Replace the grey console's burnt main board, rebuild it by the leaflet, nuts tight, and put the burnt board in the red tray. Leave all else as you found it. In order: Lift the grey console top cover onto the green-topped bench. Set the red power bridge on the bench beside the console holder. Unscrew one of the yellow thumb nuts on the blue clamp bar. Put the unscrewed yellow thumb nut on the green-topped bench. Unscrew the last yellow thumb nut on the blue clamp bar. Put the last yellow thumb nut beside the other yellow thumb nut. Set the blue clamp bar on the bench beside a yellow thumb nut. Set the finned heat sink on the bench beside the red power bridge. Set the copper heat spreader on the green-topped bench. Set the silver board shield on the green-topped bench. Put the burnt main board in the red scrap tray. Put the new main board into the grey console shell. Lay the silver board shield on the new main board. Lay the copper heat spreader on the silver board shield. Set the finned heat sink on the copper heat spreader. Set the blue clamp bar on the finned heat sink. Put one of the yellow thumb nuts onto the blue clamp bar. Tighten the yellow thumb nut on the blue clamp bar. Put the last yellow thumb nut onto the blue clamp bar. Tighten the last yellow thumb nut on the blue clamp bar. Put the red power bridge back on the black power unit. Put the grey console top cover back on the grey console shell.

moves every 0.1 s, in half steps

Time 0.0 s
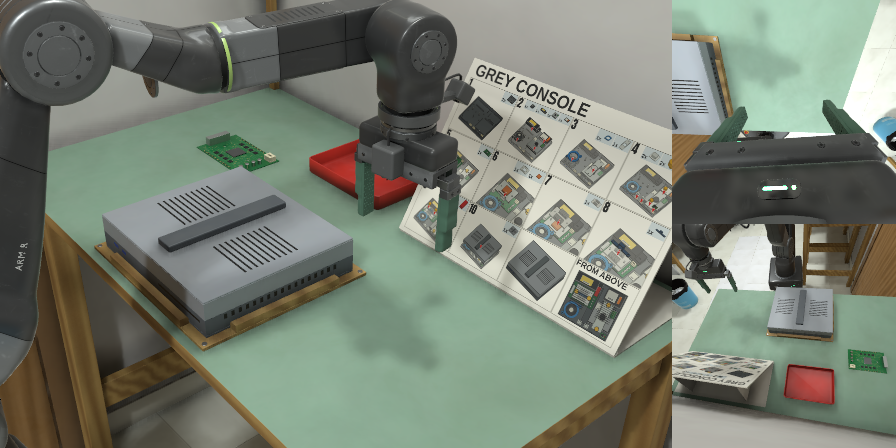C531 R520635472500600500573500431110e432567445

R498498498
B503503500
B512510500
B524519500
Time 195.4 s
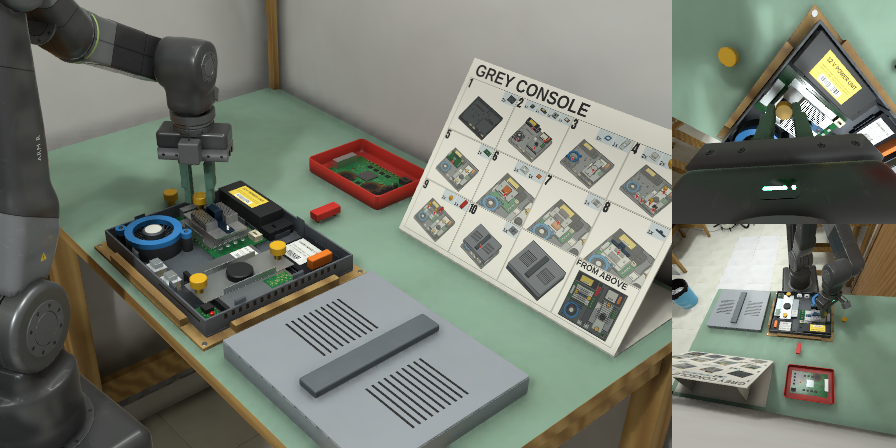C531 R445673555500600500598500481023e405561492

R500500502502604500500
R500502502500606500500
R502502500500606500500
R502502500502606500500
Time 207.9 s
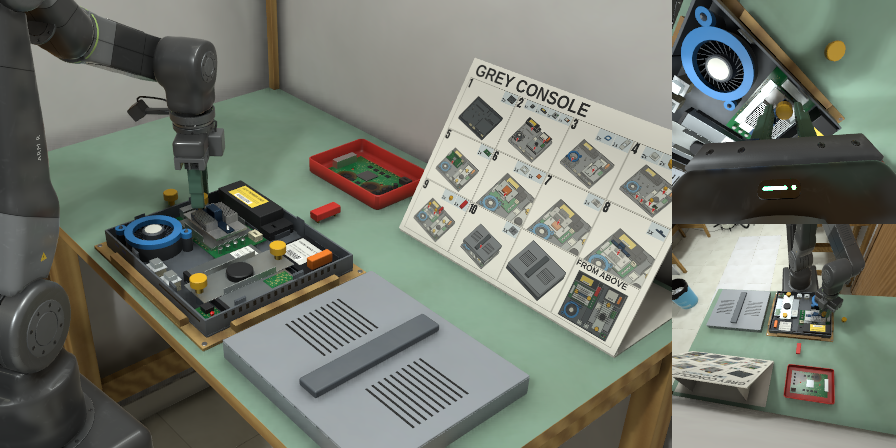C531 R445673555500600500494500600029e405560492

R500500500500394500500
R500500500500398500500
R500498498502416500500
R500498498502440500500
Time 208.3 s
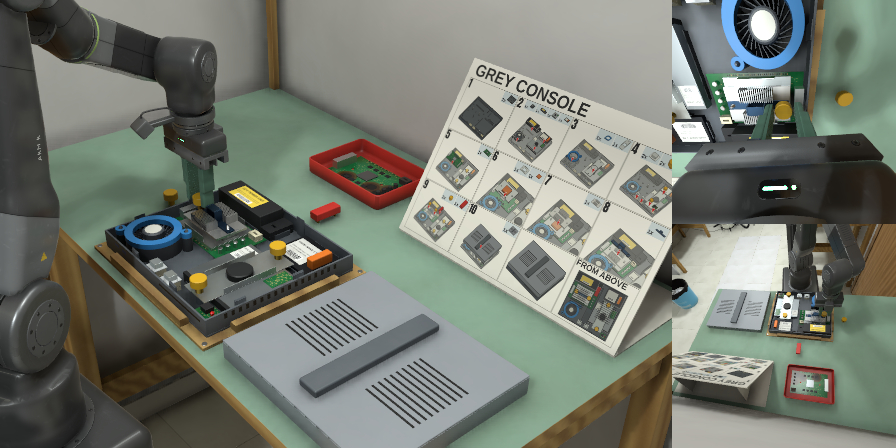C531 R445673555500600500427500569029e405560492

R500500498500468500500
hold
hold
R500498498500502500471
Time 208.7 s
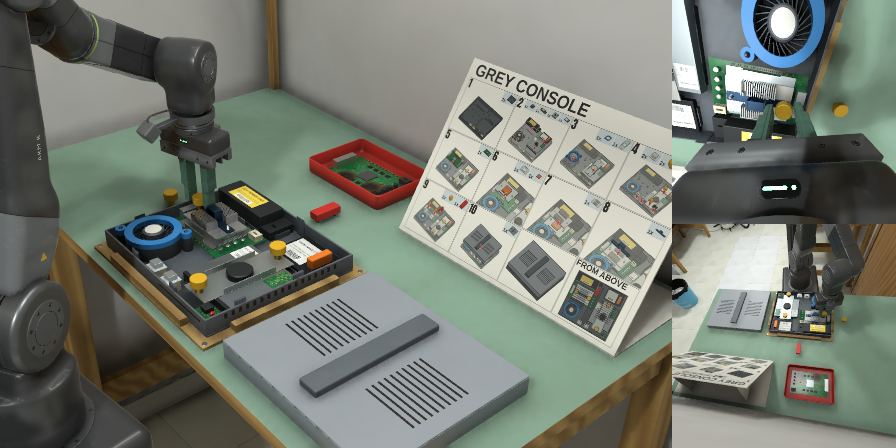C531 R445673555500600500418500558029e405561492

hold
hold
hold
hold
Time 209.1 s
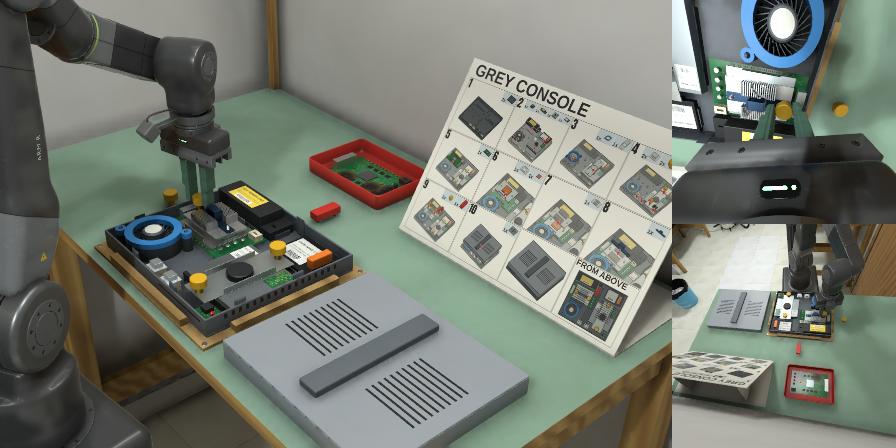C531 R445673555500600500419500558024e405560492

hold
hold
hold
R500500500500522500500
R500500500500548500500
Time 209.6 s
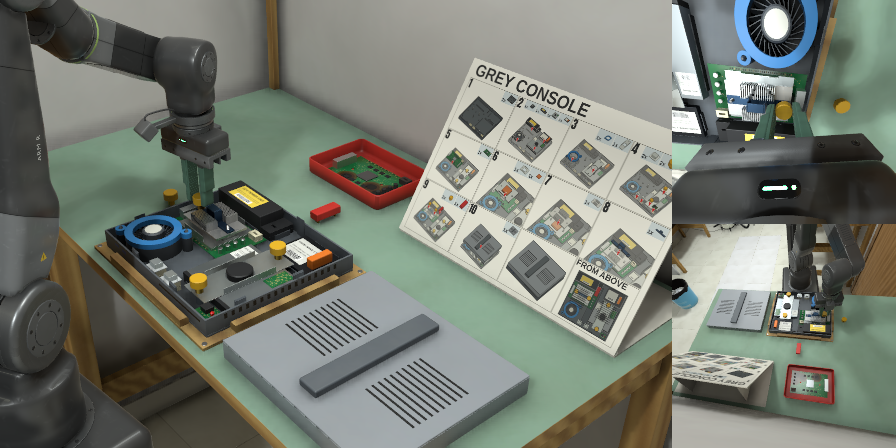C531 R445673555500600500426500568023e405560492

R500500500500574500500
R500500500500596500500
R500500500500604500500
R500500500500606500500
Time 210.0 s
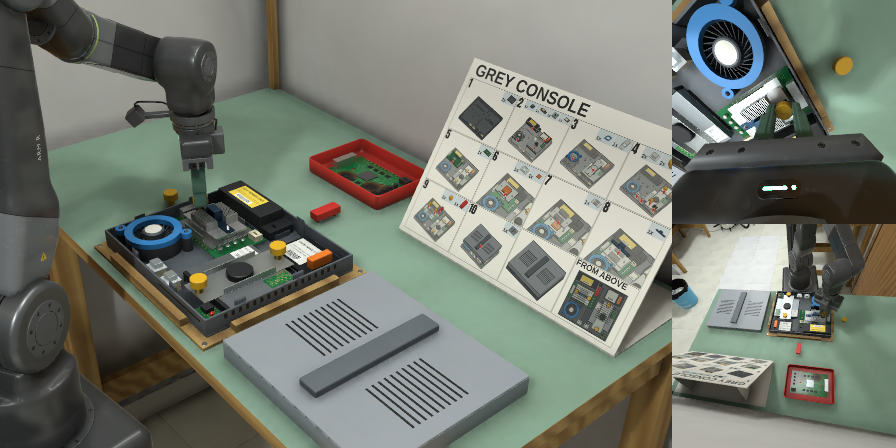C531 R445673555500600500490500599023e405561492

R500500500500606500500
R500500498500606500500
R500500498500606500500
R500500498500606500500
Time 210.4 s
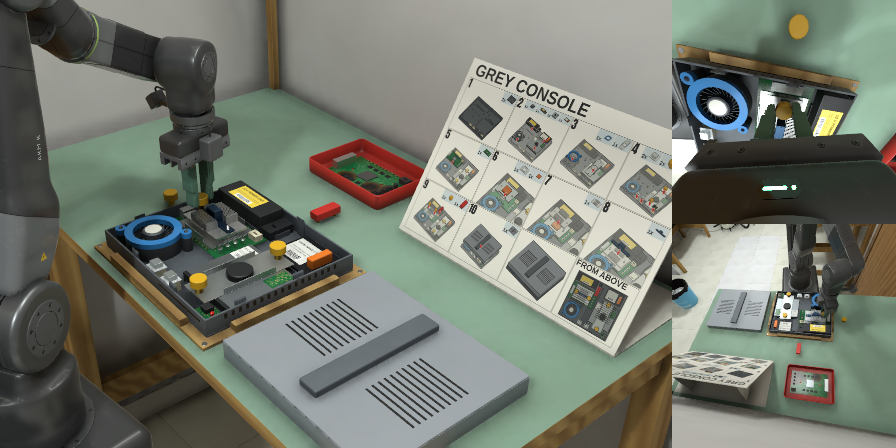C531 R445673555500600500566500575023e405561492

R500500498500606500500
R500500498500606500500
R500500498500606500500
R500500498500606500500
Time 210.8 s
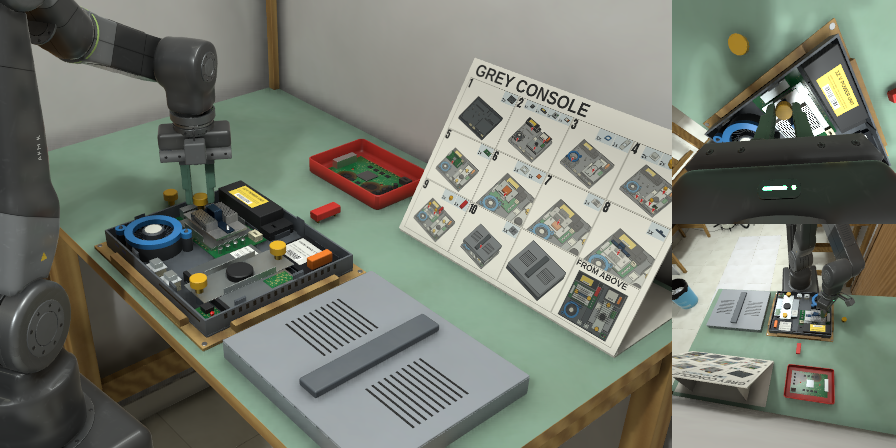C531 R445673555500600500600500504023e405561492

R500500498500606500500
R500500498500606500500
R500500498500606500500
R500500498500606500500
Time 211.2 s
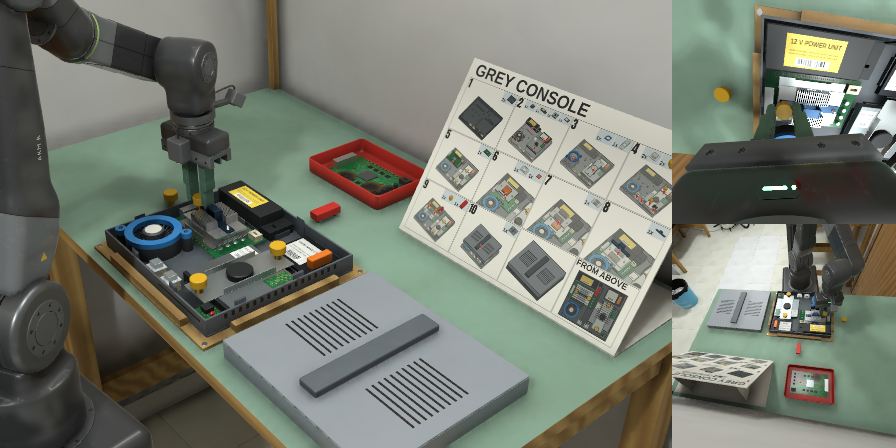C531 R445673555500600500571500430023e405561492

R500500498500606500500
R498500498500606500500
R498500498500606500500
R498500498500606500500
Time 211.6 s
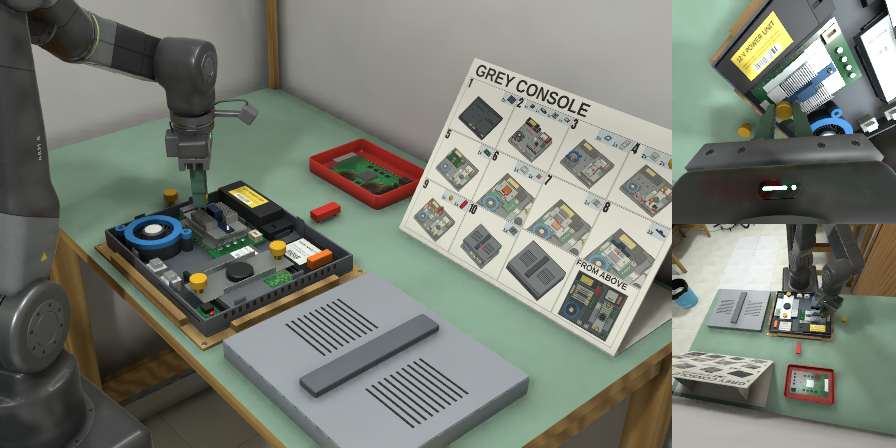C531 R445673555500600500497500400023e405561492

R498500498500606500500
R498500498500606500500
R498500498500606500500
R498500500500606500500
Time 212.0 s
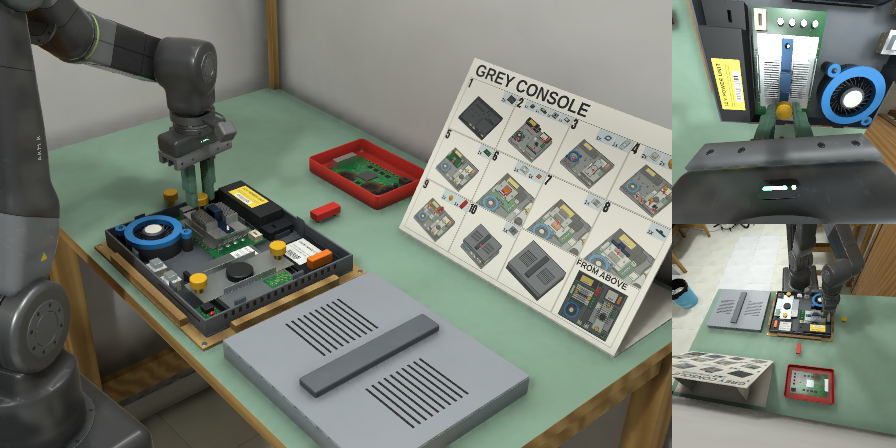C531 R445673555500600500425500434023e405561492

R500500500500606500500
R500500500500602500500
R500500500500584500500
R500500500500560500510
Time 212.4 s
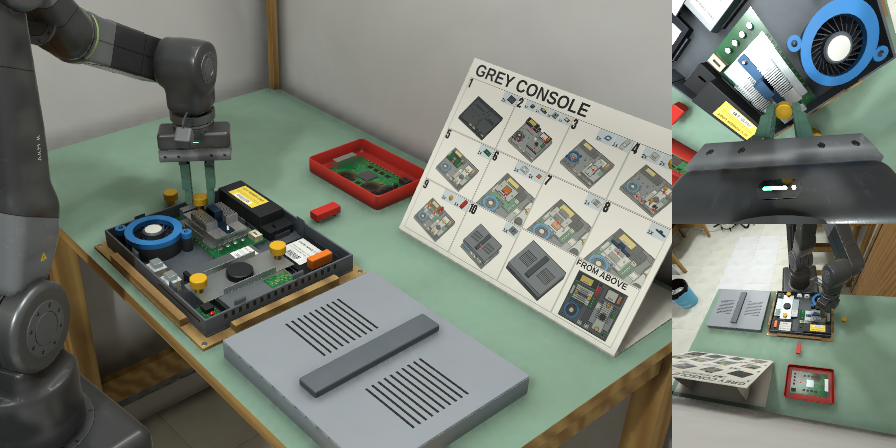C531 R445673555500600500400500497023e405561492

R500500500500532500505
hold
hold
hold
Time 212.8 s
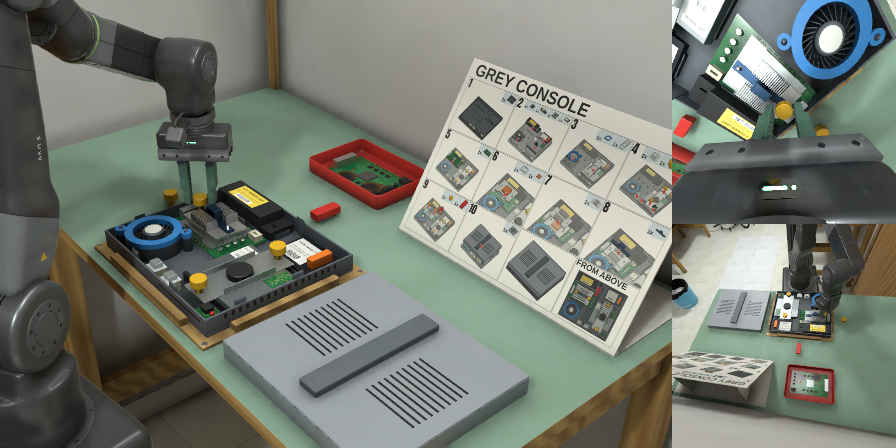C531 R445673556500600500400500506028e405561492

hold
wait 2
R500498498500478500500
R500498498500452500500
R500498498500426500500
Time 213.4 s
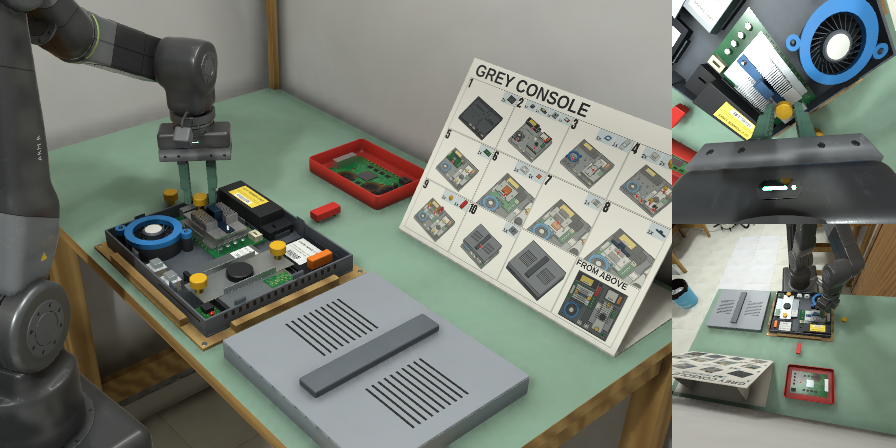C531 R445673555500600500401500488028e405561492

R498500498500404500500
R498500500500396500500
R500500500500394500500
R502500498500394500500
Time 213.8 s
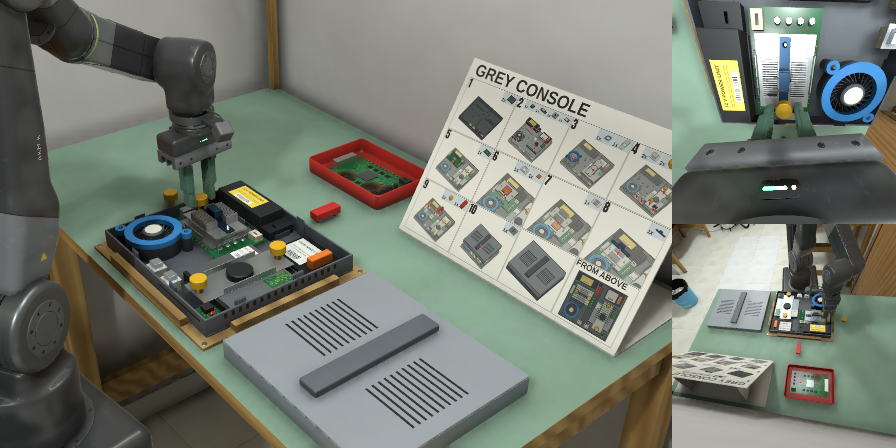C531 R445673556500600500437500422028e405561492

R500498498500394500500
R500498498500394500500
R500500498500394500500
R500500498500394500500
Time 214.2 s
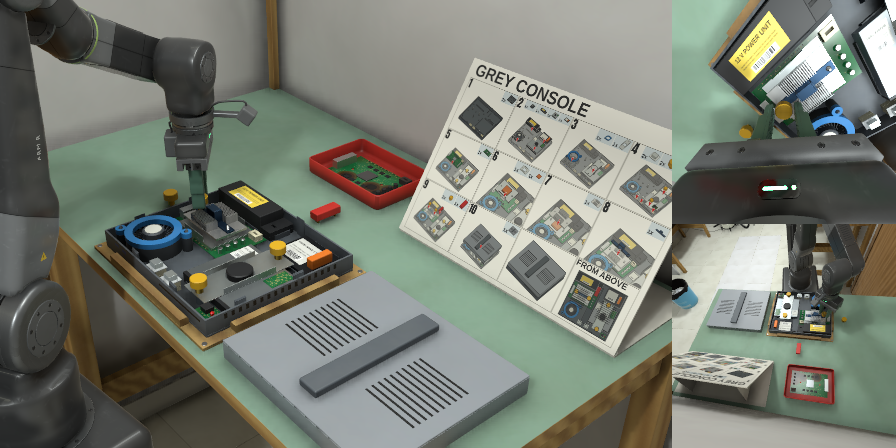C531 R445673555500600500514500401028e405560492

R500498500500394500500
R500498500500394500500
R500500498500394500500
R500500498500394500500
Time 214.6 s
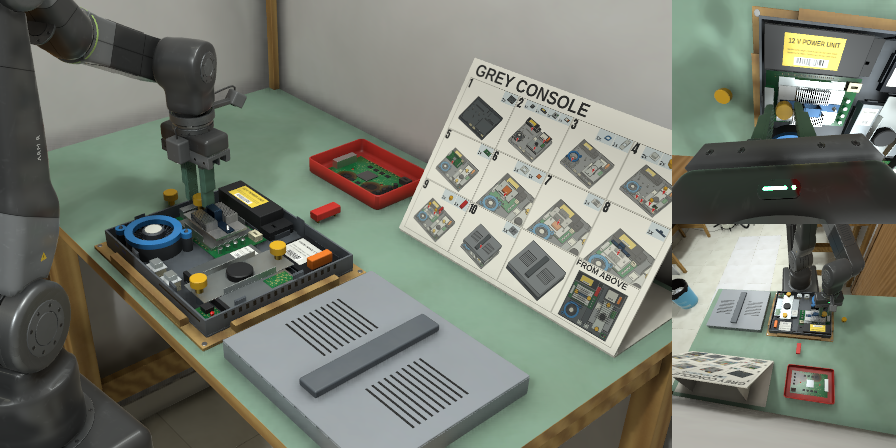C531 R445673555500600500582500443028e405560491

R500498500500394500500
R500498500500394500500
R500500498500394500500
R500500498500394498500
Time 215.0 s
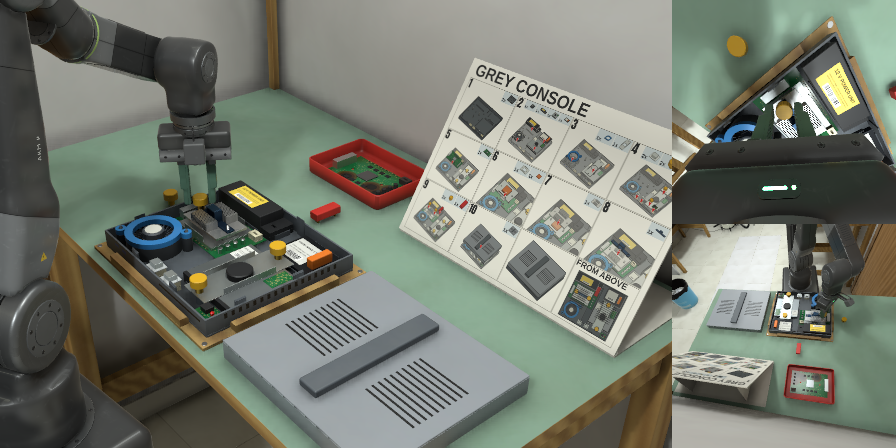C531 R445673555500600500598500521028e405561492

R500500498500394498500
R500498498500394500500
R500498498500396500500
R500500500500396500500
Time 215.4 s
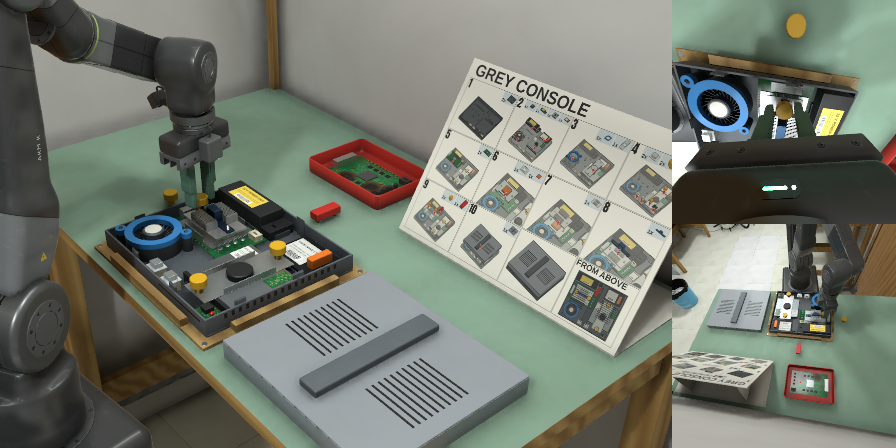C531 R445673555500600500552500585028e405560492

R500500500500394500500
R500500500500394500500
R500498498500394500500
R500498498500394500500
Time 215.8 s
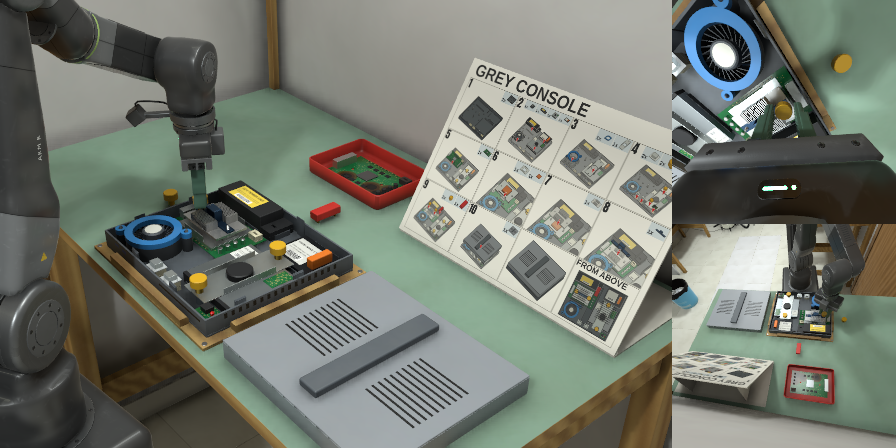C531 R445673555500600500474500596028e405561492

R500500498502398500500
R500500498502416500500
R500498498500440500500
R500498500500468500500
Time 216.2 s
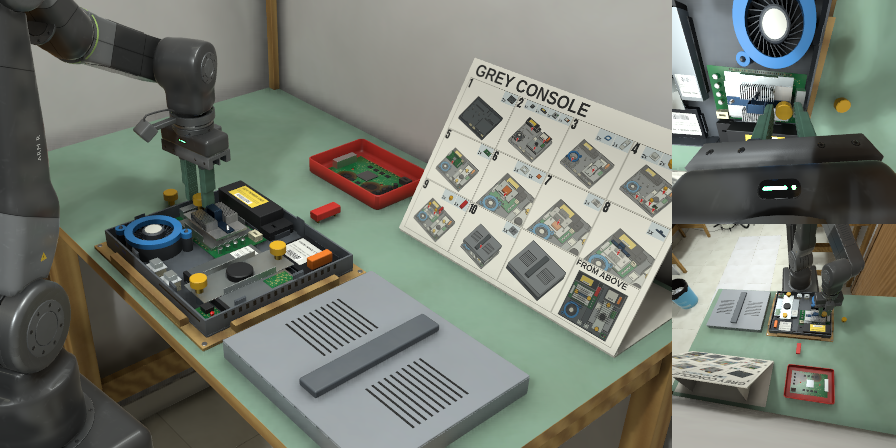C531 R445673555500600500421500562028e405560492

R500500500
hold
R500500498500502500472
hold
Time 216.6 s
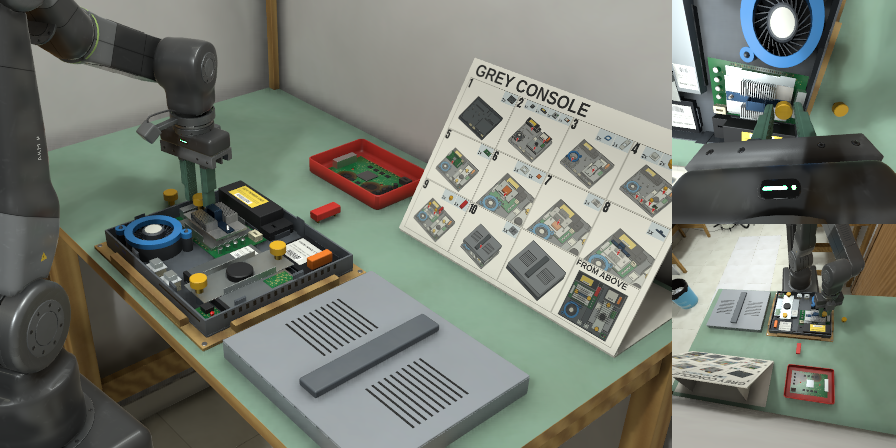C531 R445673555500600500419500558028e405561492

R500498498500500500500
hold
hold
hold
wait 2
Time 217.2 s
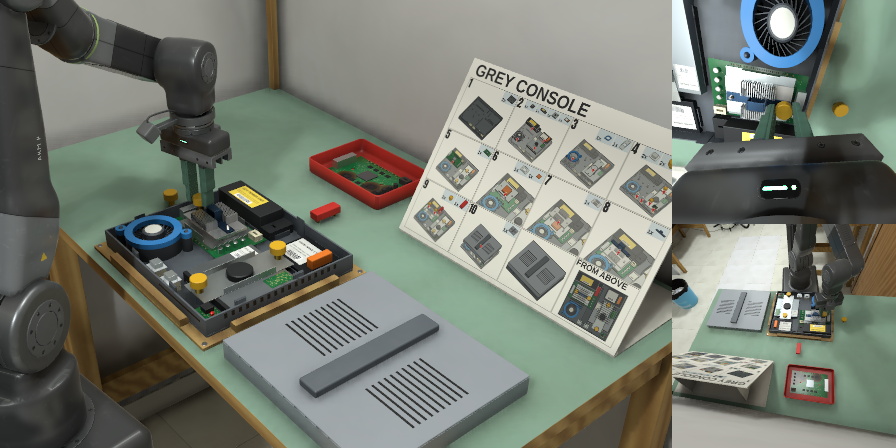C531 R445673555500600500419500558023e405561492

R500498500500522500500
R500498500500550500500
R500498500500576500500
R500498500500594500500
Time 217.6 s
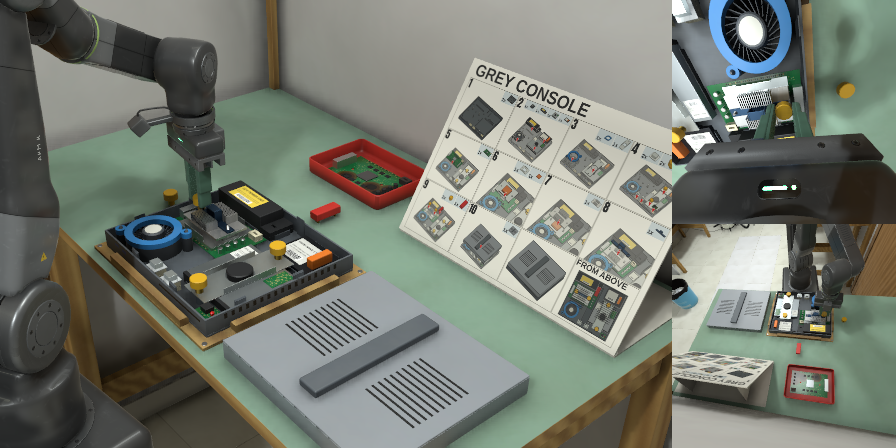C531 R445673555500600500452500588023e405561492

R500498500500604500500
R500498498500606500500
R500498498500606500500
R500498498500606500500
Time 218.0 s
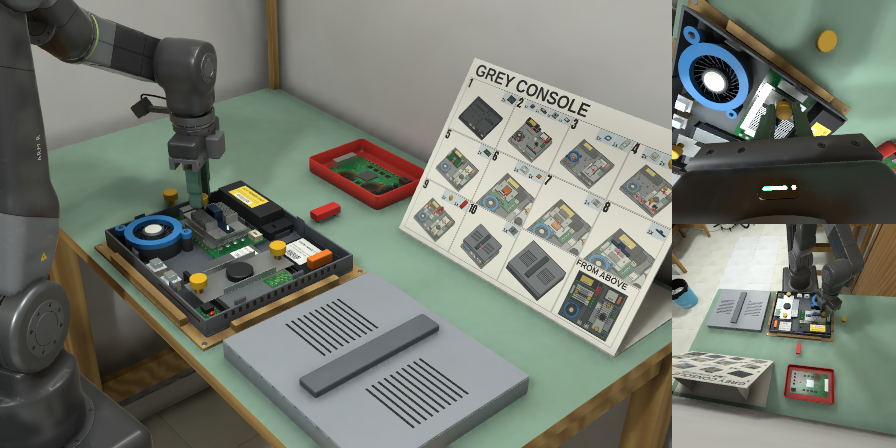C531 R445673555500600500531500595023e405560492

R500498498500606500500
R500498498500606500500
R500498498500606500500
R500498498500606500500
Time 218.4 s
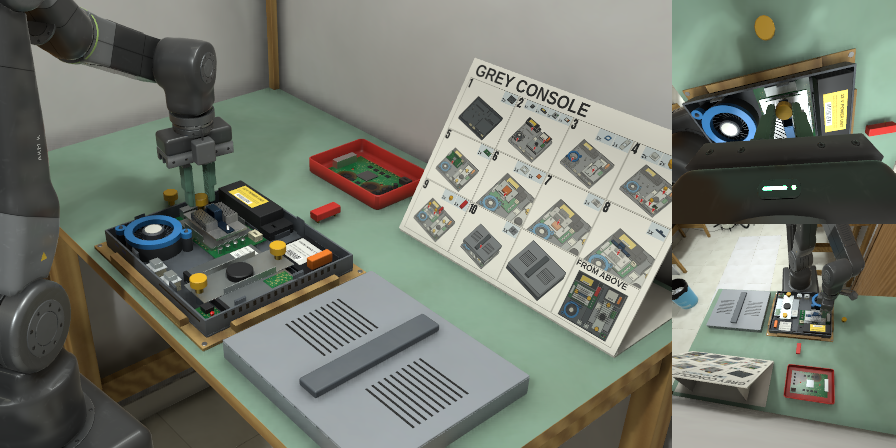C531 R445673555500600500590500543023e405560492

R500498498500606502500
R500498498500606502500
R500498498500606500500
R500498498500606500500
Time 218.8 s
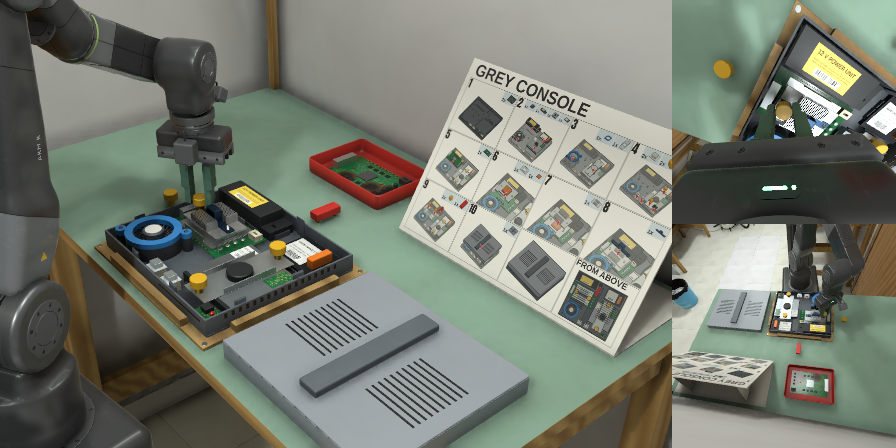C531 R445673555500600500593500463023e405561492

R500498498500606502500
R500498498500606502500
R500498498500606500500
R500498498502606500500
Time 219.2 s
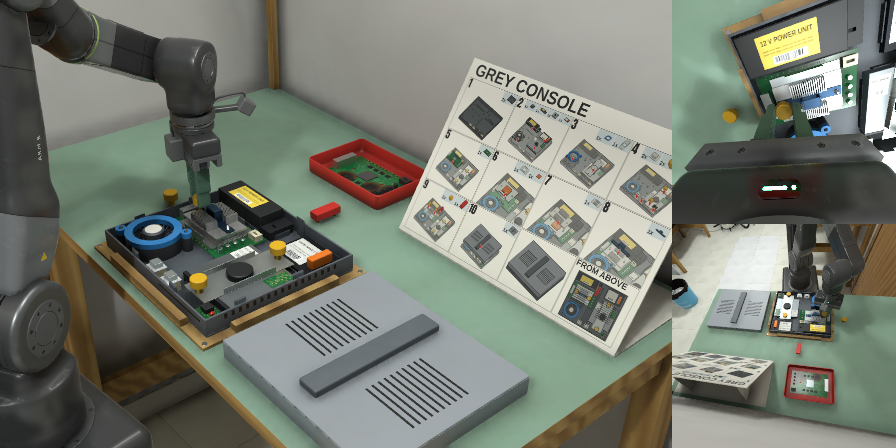C531 R445673555500600500537500407023e405561492

R500498498502606500500
R500498498500606500500
R498498498502606500500
R498498498502606500500
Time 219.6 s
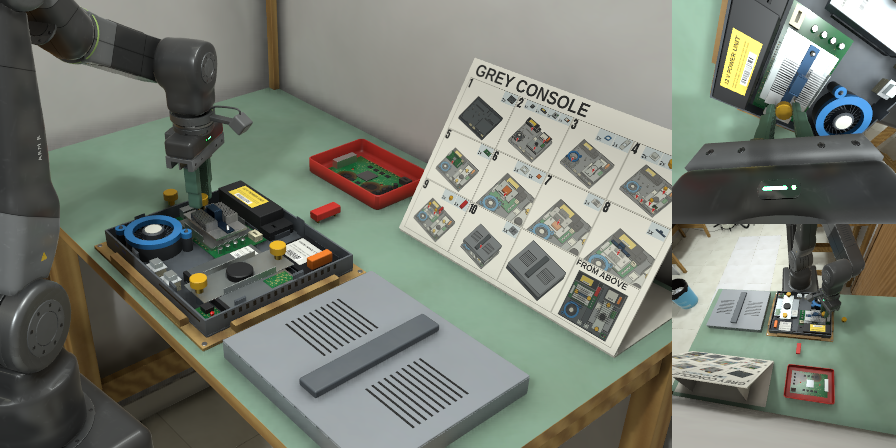C531 R445673555500600500457500409023e405561492

R500498498502606500500
R500498500502606500500
R500498500502606500500
R500498500502604500500
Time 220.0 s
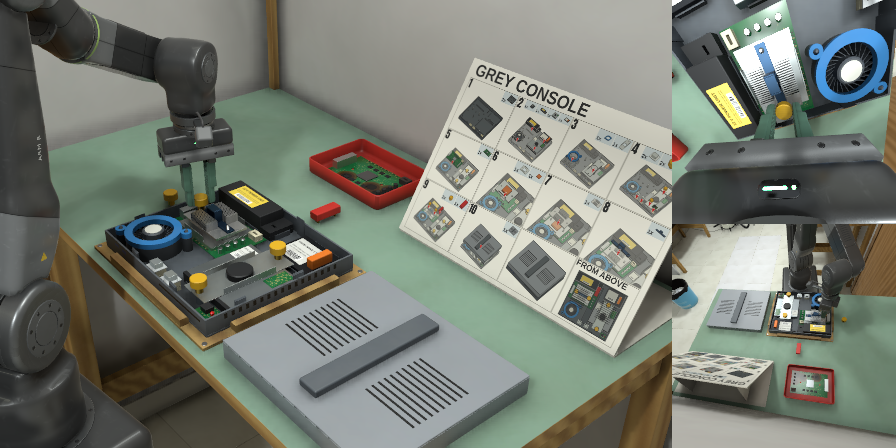C531 R445673555500600500405500469023e405561492

R500498500502584500500
R500498500502560500510
R500498500500532500505
hold
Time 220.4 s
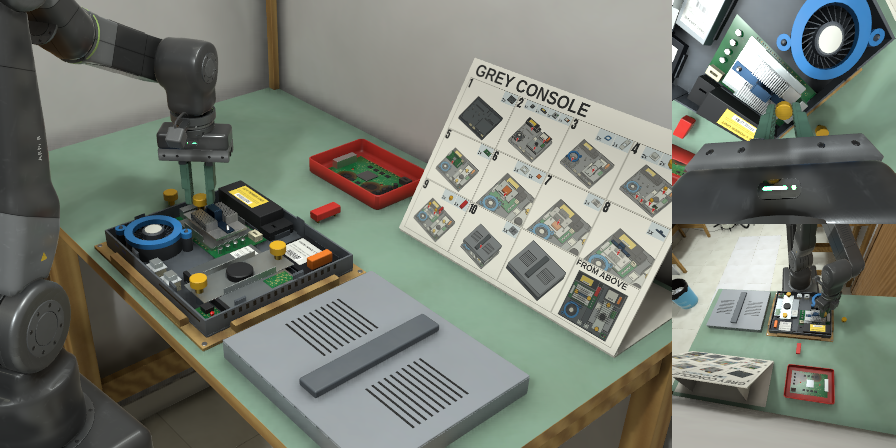C531 R445673555500600499400500507023e405561492

hold
hold
hold
hold
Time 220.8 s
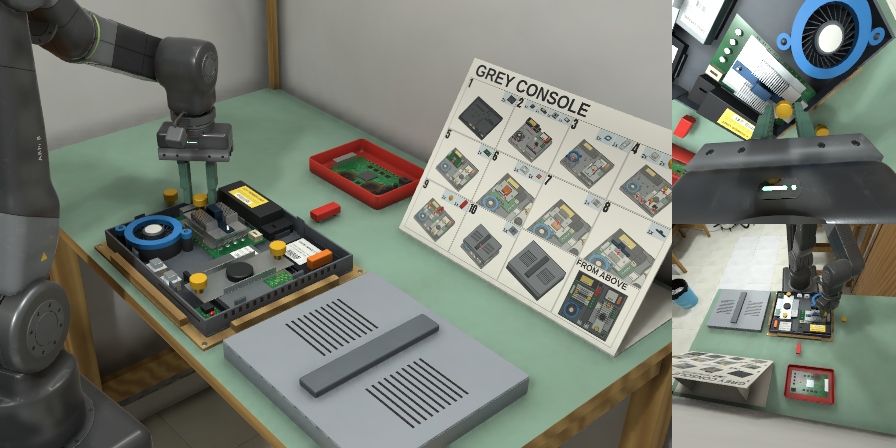C531 R445673556500600500400500506028e405561492

hold
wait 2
R500500498502478500500
R500500498502452500500
R500500498500426500500
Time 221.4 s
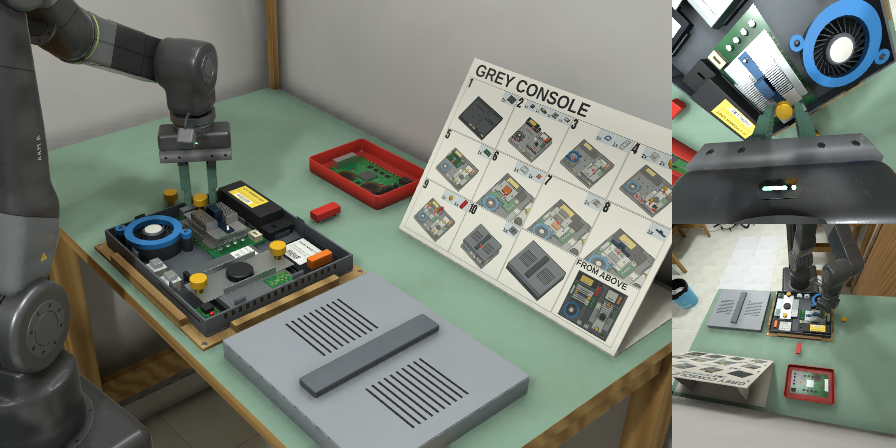C531 R445673555500600501402500481028e405561492

R500500498500404498500
R500498498500396500500
R498498498500396500500
R500500500500394500500
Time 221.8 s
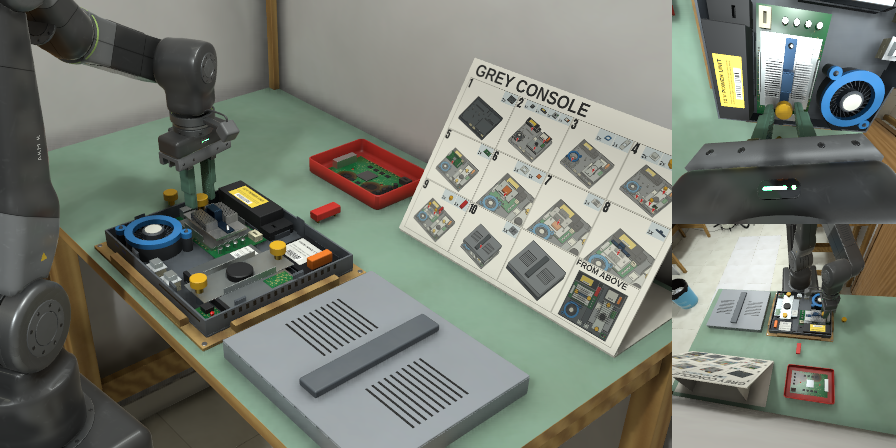C531 R445673555500600500445500417028e405560492

R500500500500394500500
R500498498500396500500
R500498498500394500500
R500500498500394500500
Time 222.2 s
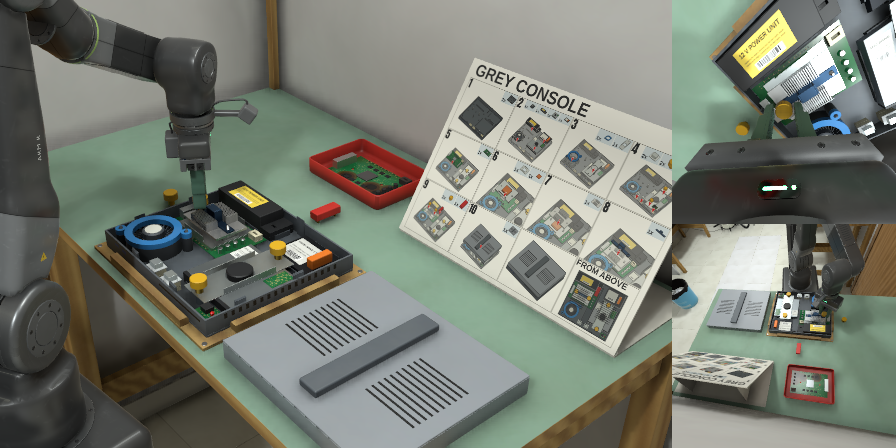C531 R445673555500600500523500403028e405561492

R500500500500396500500
R500500500500396500500
R500498498500394500500
R500498498500394500500
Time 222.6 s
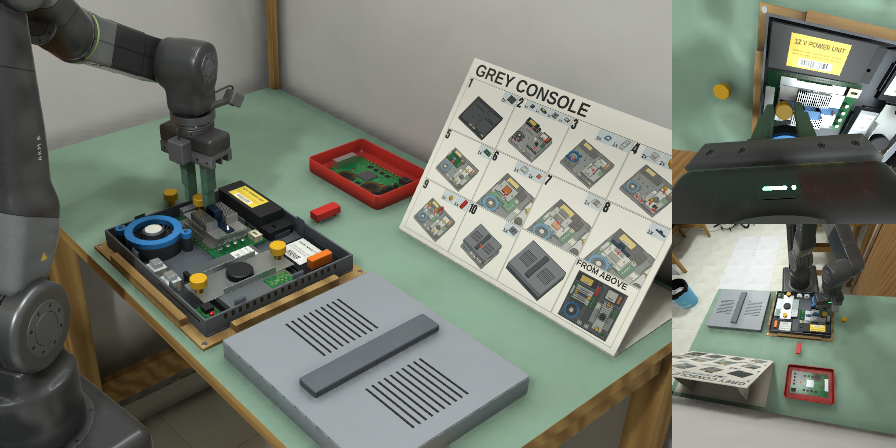C531 R445673555500600500586500450028e405561492

R500500498500394500500
R500500500500394500500
R500498500500396500500
R500498498502396500500
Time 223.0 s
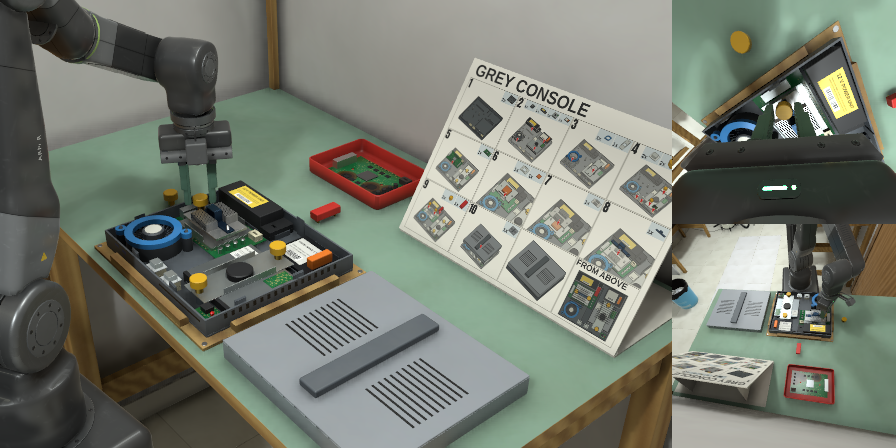C531 R445673556500600500596501528028e405561492

R500500498502394500500
R500500498500394498500
R500500500500394498500
R500498498500394500500
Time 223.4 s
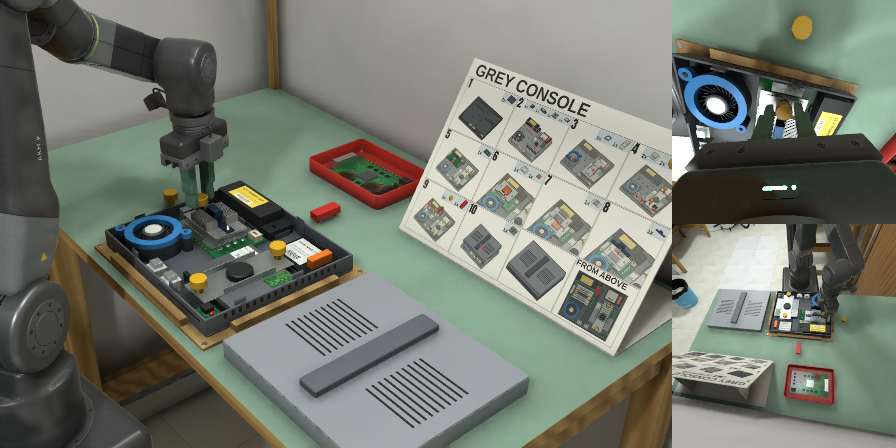C531 R445673556500600500545500589028e405561492

R500498498500396500500
R500500498500396500500
R500500500500398500500
R500500500500418500500
